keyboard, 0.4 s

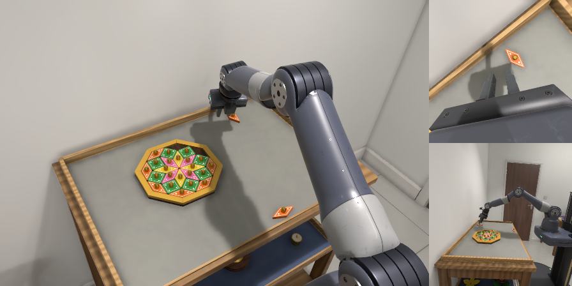R 61 767 991, -8 90 43, 98 0 19, 24. Base. Camera 831, 3 67 74, 100 -4 0

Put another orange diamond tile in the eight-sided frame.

> d30 f10 w39 k2 q3
